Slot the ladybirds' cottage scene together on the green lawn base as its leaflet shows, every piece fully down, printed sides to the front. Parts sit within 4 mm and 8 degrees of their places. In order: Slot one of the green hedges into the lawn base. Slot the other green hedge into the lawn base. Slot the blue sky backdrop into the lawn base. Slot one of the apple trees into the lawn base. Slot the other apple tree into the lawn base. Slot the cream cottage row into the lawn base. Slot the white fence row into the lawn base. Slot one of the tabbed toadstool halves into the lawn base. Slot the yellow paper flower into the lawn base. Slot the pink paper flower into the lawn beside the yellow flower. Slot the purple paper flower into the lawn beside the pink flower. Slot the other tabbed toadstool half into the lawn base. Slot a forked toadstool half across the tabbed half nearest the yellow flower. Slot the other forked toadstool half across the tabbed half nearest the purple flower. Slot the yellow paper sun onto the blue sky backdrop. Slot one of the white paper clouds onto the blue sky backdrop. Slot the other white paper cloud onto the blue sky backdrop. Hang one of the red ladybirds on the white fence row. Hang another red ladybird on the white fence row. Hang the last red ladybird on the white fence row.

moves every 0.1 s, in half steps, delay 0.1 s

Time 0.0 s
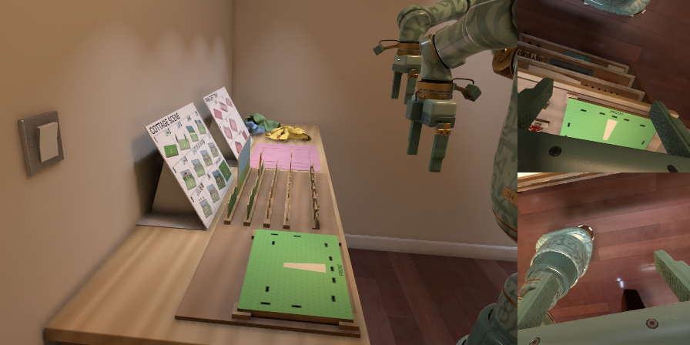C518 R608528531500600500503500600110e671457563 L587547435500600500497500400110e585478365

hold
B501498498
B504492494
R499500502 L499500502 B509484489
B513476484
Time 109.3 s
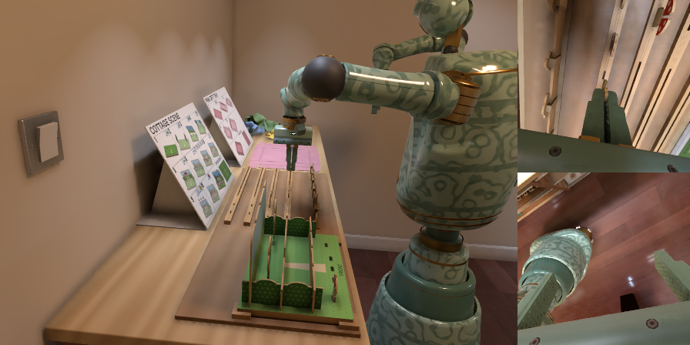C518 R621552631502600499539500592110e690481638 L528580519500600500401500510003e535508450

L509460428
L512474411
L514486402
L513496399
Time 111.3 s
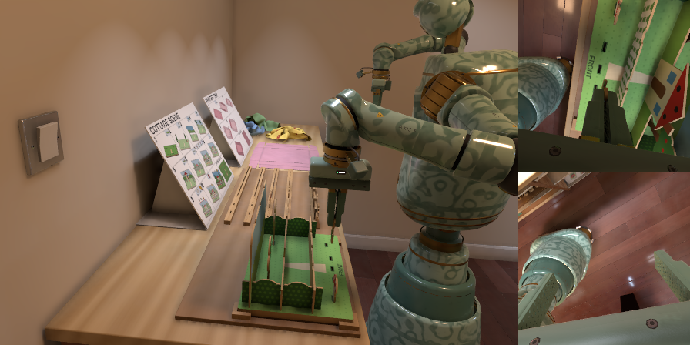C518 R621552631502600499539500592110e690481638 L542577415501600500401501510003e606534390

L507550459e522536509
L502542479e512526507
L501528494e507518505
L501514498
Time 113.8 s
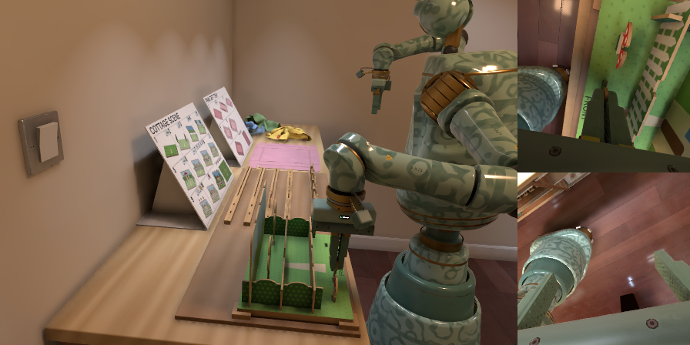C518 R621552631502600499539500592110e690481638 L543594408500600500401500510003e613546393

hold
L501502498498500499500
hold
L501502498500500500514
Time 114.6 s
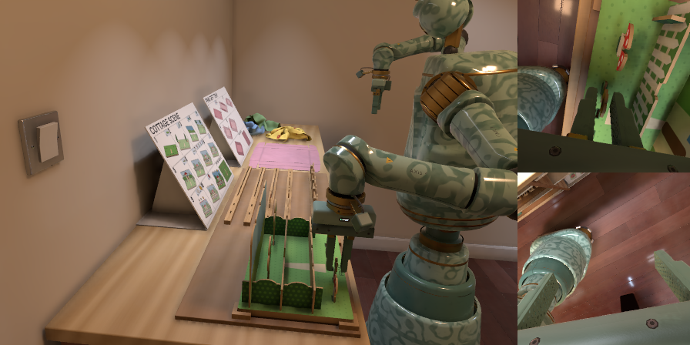C518 R621552631502600500539500592110e690481638 L543595408500600500401500510017e613546393

hold
hold
L500486500
L501470503
L501454507e492476492
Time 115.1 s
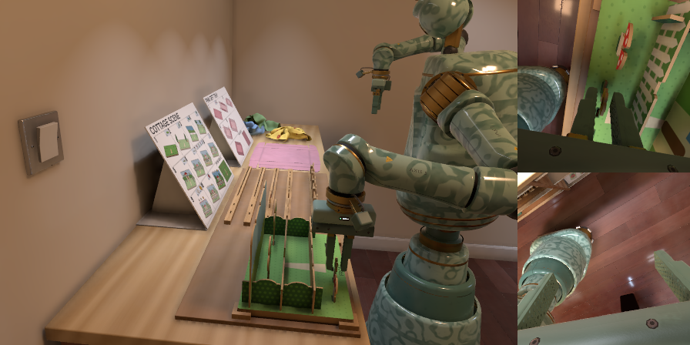C518 R621552631502600500539500592110e690481638 L543593408500600500401500510017e613545393

L499444517e489472491
L495448541e476464490
L492458569e463460491
L490472589e448464495
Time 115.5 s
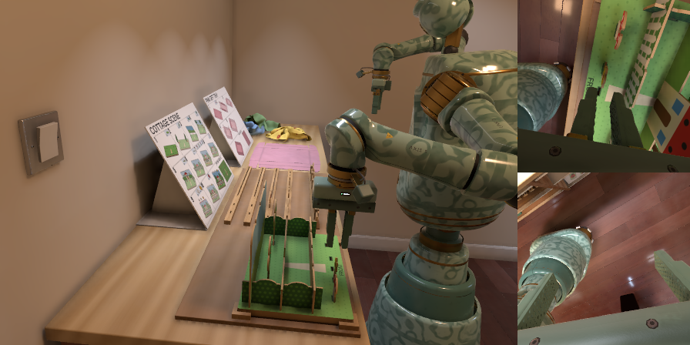C518 R621552631502600500539500592110e690481638 L542582412499600500401499510017e610539391

L490486600501500498500e438464497
L488496604e427464503
L487502607e417462510
L487504607e410454518
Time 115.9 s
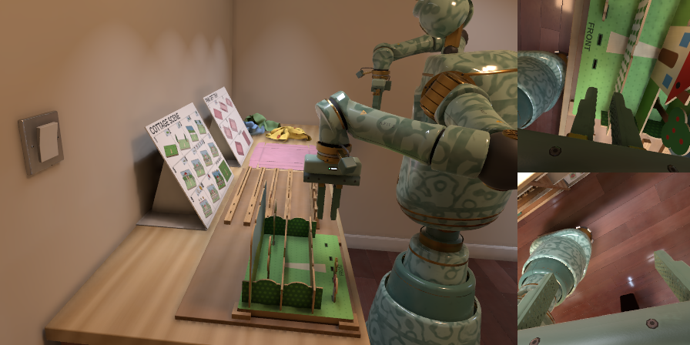C518 R621552631502600500539500592110e690481638 L540579434500600499401500510017e596531390

L488504608
L489504606
L488506608
L488506610502500501500
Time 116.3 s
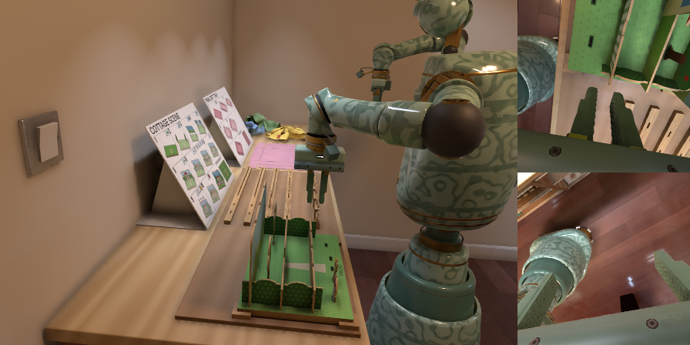C518 R621552631502600500539500592110e690481638 L537580457500600499401500510017e575519397

L487504607
L487504607
L488504610
L488504608
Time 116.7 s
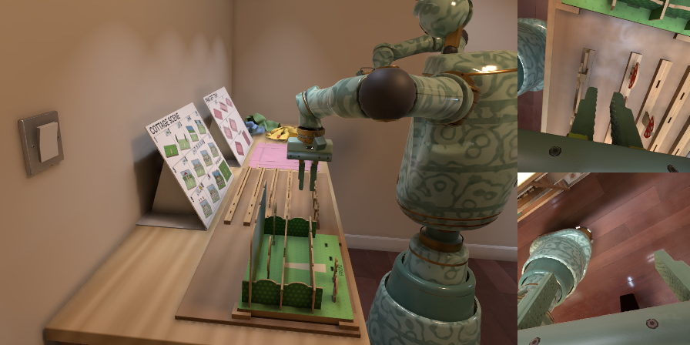C518 R621552631502600500539500592110e690481638 L535581481500600499401501510017e553509414

L488504608
L487504607
L487504607
L487504607
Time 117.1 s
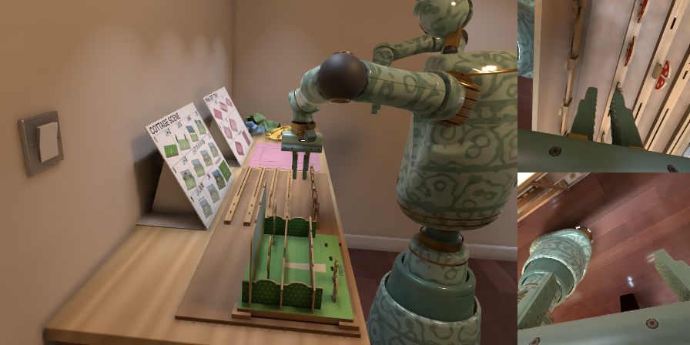C518 R621552631502600500539500592110e690481638 L533582504501600499401501510017e539506437

L488508604
L489512591e485504591
L490512574e492506575
L493514551e496510550
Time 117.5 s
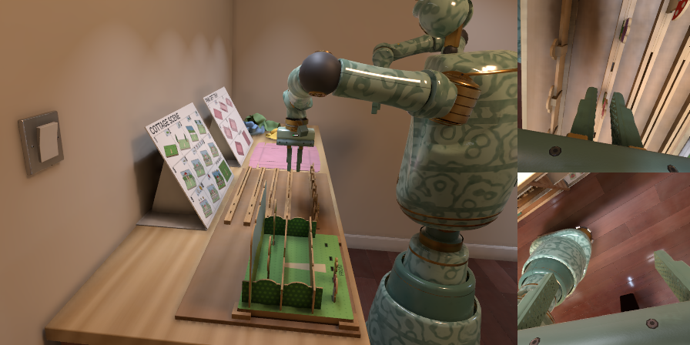C518 R621552631502600500539500592110e690481638 L530585526501600499401501510017e534506459

L494514528
L495508511
hold
hold
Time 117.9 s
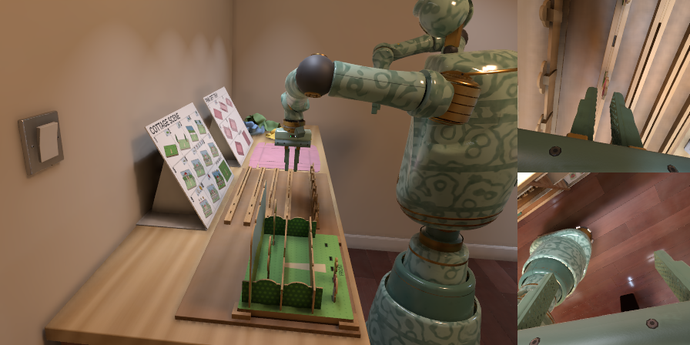C518 R621552631502600500539500592110e690481638 L529588534500600499401501510017e533508467

hold
hold
L498500499
L498498499
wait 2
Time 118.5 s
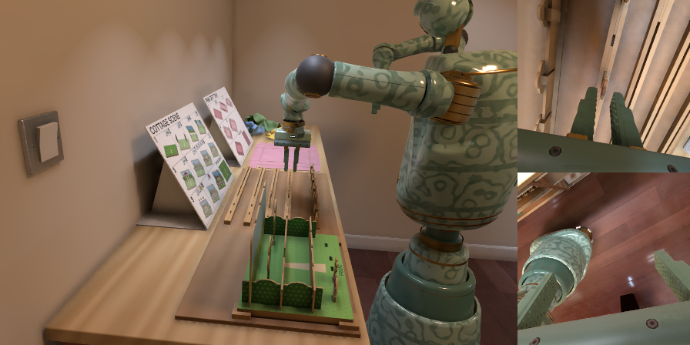C518 R621552631502600499539500592110e690481638 L529588534500600499401500510017e533508467

hold
L501508498
L501516498
L500526500
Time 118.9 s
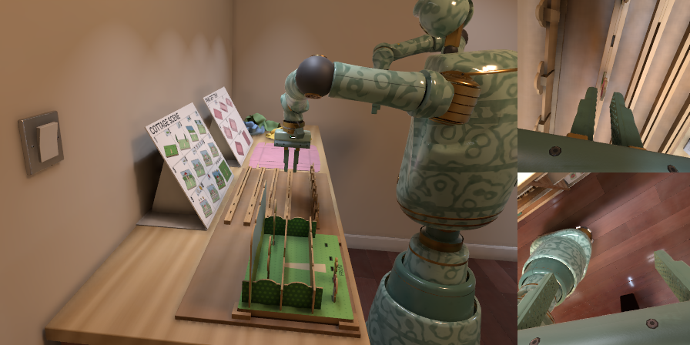C518 R621552631502600499539500592110e690481638 L529589534500600499401500510017e533508467

L500532500
L501526498
L500516500
L500508500
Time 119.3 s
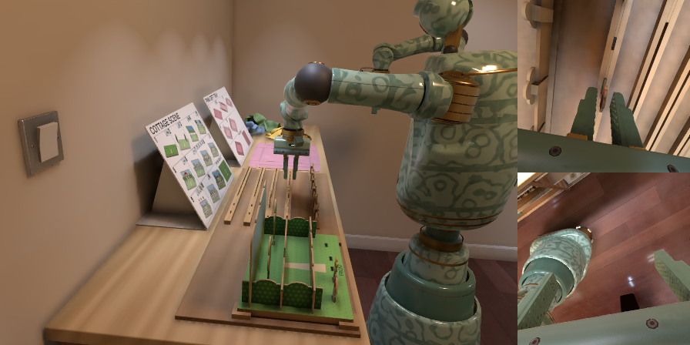C518 R621552631502600499539500592110e690481638 L529595534500600499401500510017e533512467

hold
hold
L501498498500500500483
hold
hold
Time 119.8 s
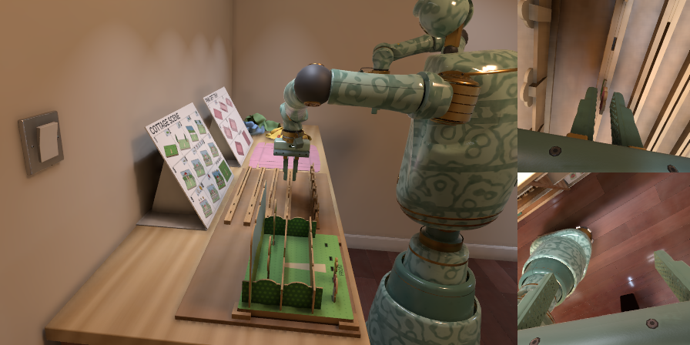C518 R621552631502600500539500592110e690481638 L529595534500600499401500510005e533513468

L500500500
hold
hold
L500488500
L500474500
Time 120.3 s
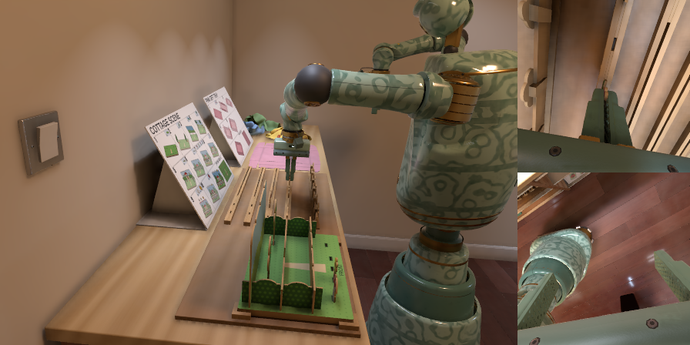C518 R621552631502600500539500592110e690481638 L529595534500600499401500510003e533513468

L501456498
L501442492
L506440472
L509446449
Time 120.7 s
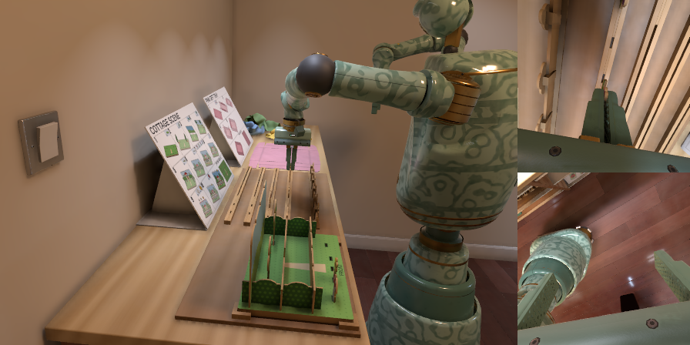C518 R621553631502600499539500592110e690481638 L529584532500600500401500510003e533507465

L510460426
L511470409
L512482401
L513490399
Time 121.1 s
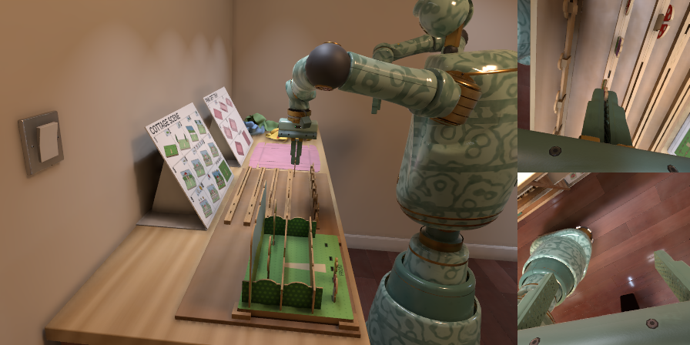C518 R621552631502600499539500592110e690481638 L531576515499600500401499510003e536502449

L514494397
L514496397
L514496397
L514496397
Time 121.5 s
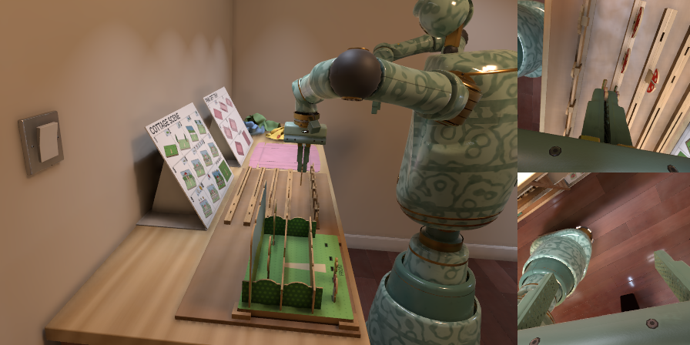C518 R621552631502600499539500592110e690481638 L534575493500600500401500510003e545504426

L514496397
L514496397
L514496397
L514498395
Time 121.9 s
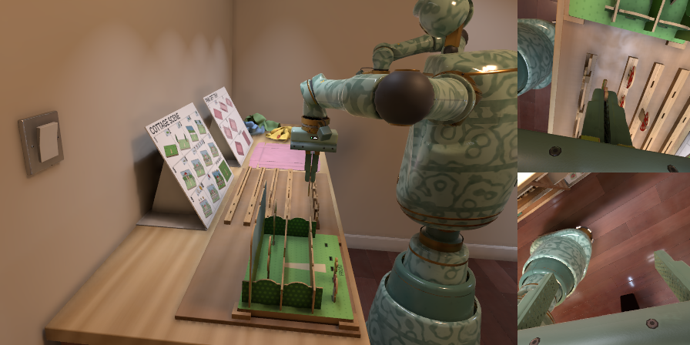C518 R621552631502600499539500592110e690481638 L537573471500600501401500510003e561511406

L514496397
L514496397
L514498397e591560470
L513500399
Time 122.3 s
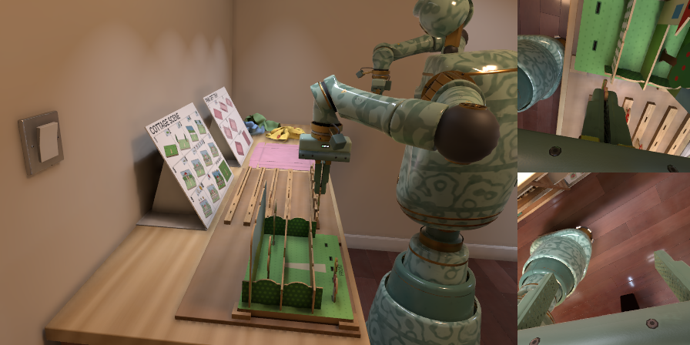C518 R621552631502600499539500592110e690481638 L540573448500600500401500510003e582522393

L513504399
L515510400
L513524410e561538500
L510536421e550544506
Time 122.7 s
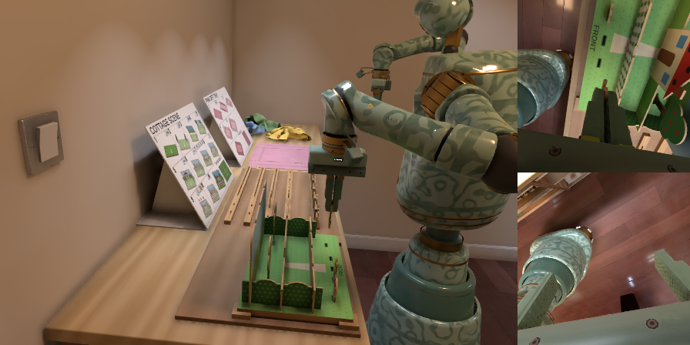C518 R621552631502600499539500592110e690481638 L542574427500600500401500510003e600533390

L507548449e535542509
L505554474e519536511
L502544490e511528509
L502530496e506518507
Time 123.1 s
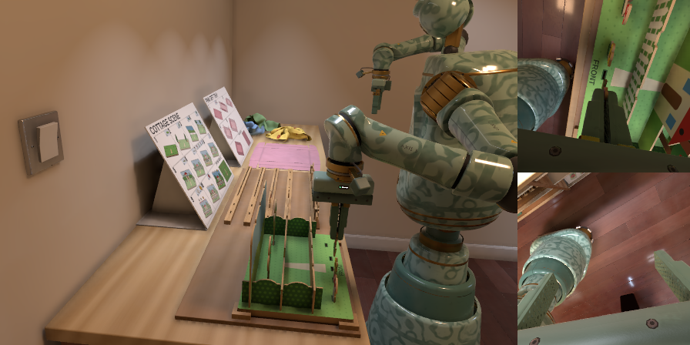C518 R621552631502600499539500592110e690481638 L544585418500600500401500510003e609542392

L500514500e503510503
L500504500
hold
hold
L500512500
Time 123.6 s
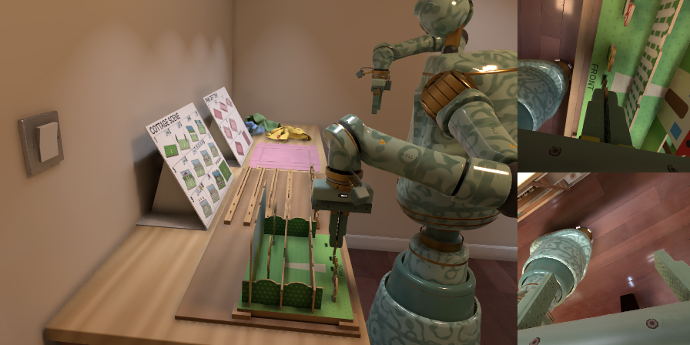C518 R621552631502600500539500592110e690481638 L543587418500600500401500510003e609545393

L497522501
L497516501
L498508499
L501504498
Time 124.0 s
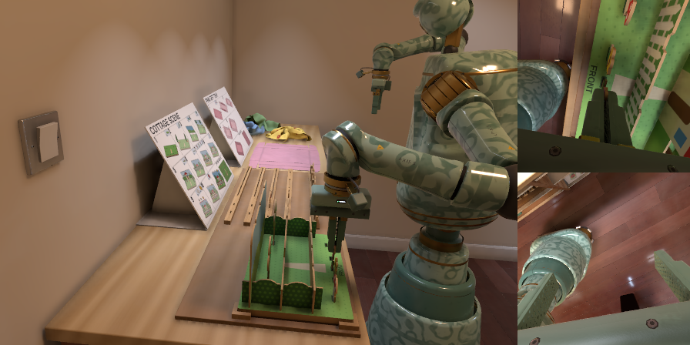C518 R621552631502600500539500592110e690481638 L543591418500600500401500510003e609546393

L504502500
L504502500
L504502500
L502502501
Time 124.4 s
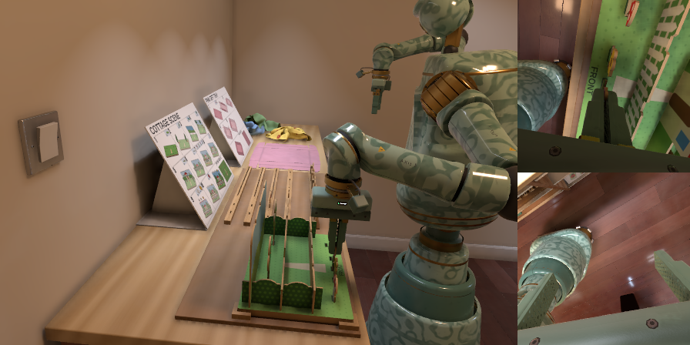C518 R621552631502600500539500592110e690481638 L543591418500600500401500510003e610547393

L500502500
L498502499
hold
hold
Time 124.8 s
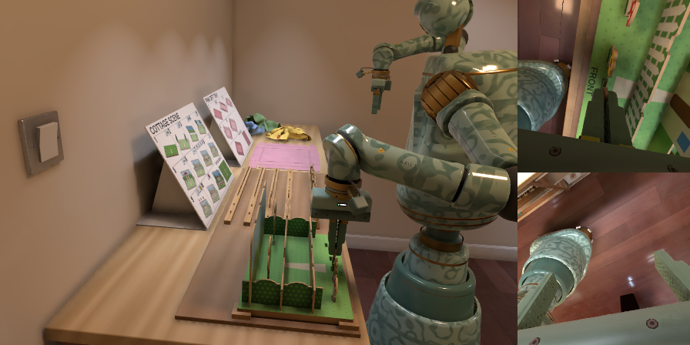C518 R621552631502600500539500592110e690481638 L543592418500600500401500510003e610547393

hold
L500504500e500512504
L500510500e502514505
L501512498
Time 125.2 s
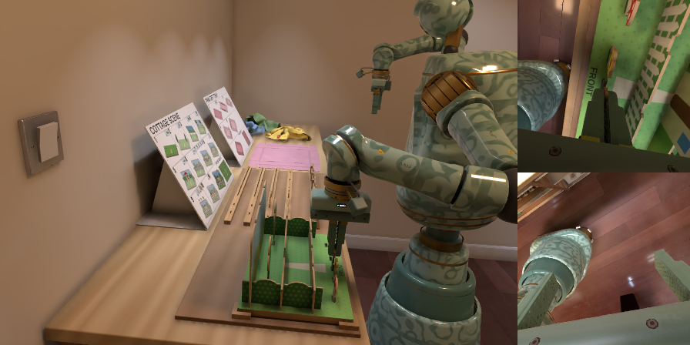C518 R621552631502600499539500592110e690481638 L543593418500600500401500510003e610548394

L503508499
hold
hold
hold
hold
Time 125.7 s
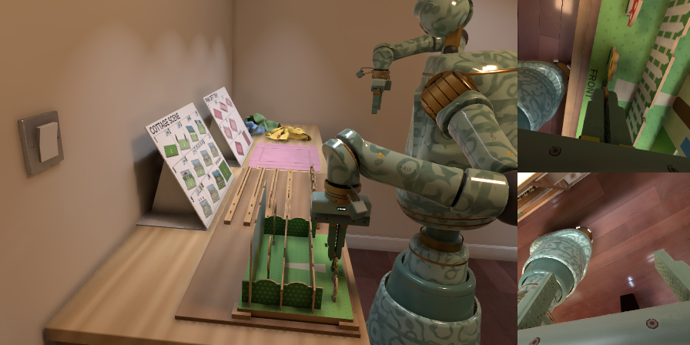C518 R621552631502600500539500592110e690481638 L543594418500600500401500510003e611549394

L500502500500500500514
hold
hold
L500498500
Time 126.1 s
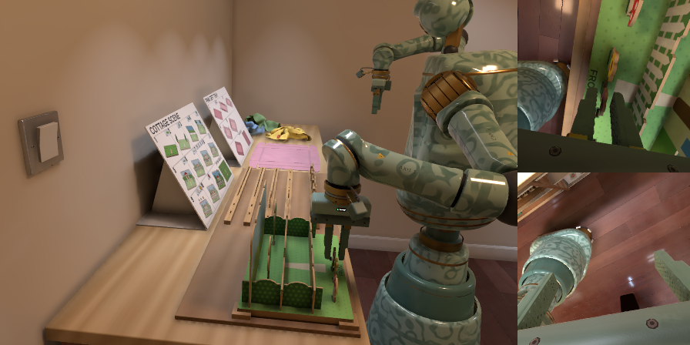C518 R621552631502600500539500592110e690481638 L543594418500600500401500510017e611549394

hold
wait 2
L500486500
L500472500
L499456506e491474490
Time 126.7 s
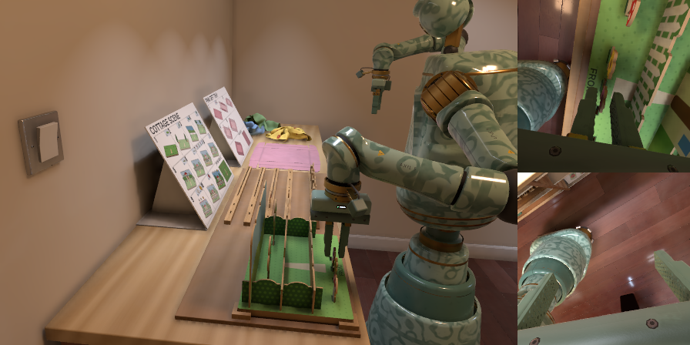C518 R621552631502600500539500592110e690481638 L543592418500600500401500510017e610548394

L497444516e481466488
L493448541e466458488
L487458566e447456491
L482474588e430452496
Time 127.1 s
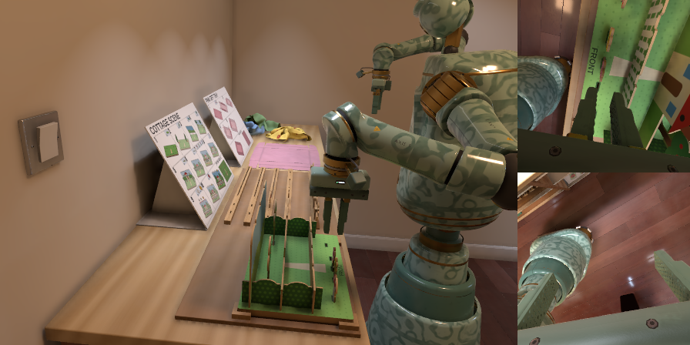C518 R621552631502600500539500592110e690481638 L542581424500600499401500510017e606541391

L482488599e418450504
L480498602e408434511
L480504602e402426521
L478506606
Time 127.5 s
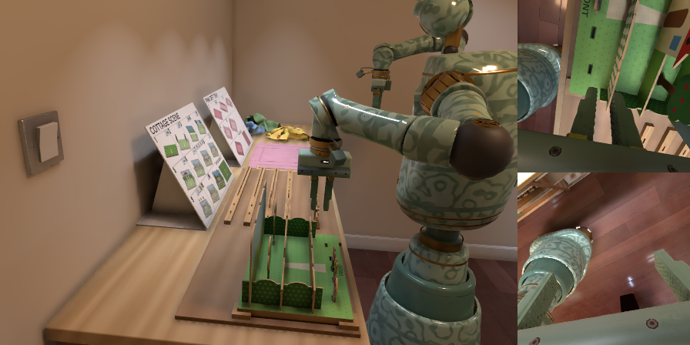C518 R621552631502600500539500592110e690481638 L538579446500600499401500510017e588528392

L478506606
L479508604
L481508605
L478506606
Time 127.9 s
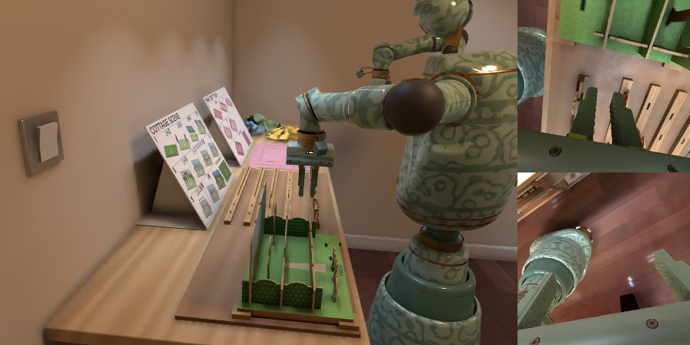C518 R621552631502600500539500592110e690481638 L534581469500600499401501510017e565514403

L478506606
L479508604
L481510601
L483514591
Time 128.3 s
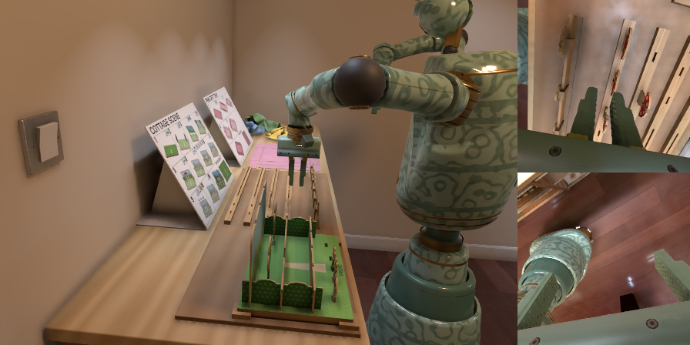C518 R621552631502600500539500592110e690481638 L529583492501600499401501510017e546507423

L486516574
L489516550
L493514527
L496508509
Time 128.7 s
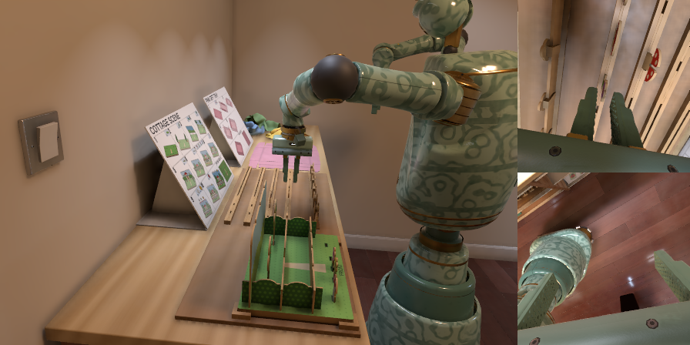C518 R621553631502600500539500592110e690481638 L527587506501600499401501510017e538507439

hold
L498500499
hold
L500500500
L502506501
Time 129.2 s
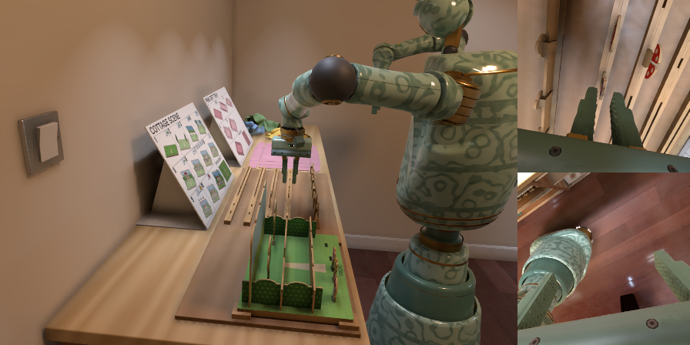C518 R621552631502600500539500592110e690481638 L526587506500600500401500510017e538508440

L503516499
L501526498
L500532500
L500526500
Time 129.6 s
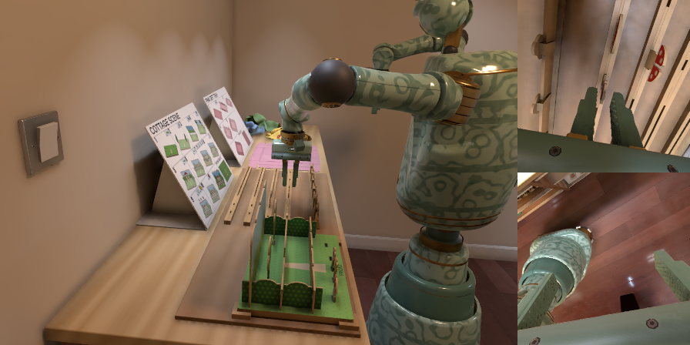C518 R621552631502600499539500592110e690481638 L527591506500600500401500510017e537510441

L500516500
L501508498
hold
hold
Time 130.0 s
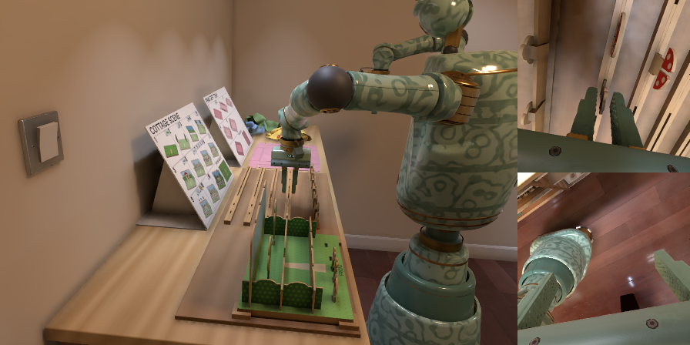C518 R621552631502600499539500592110e690481638 L526595506500600500401500510017e537512441

hold
L502498501500498500483
hold
L500500500
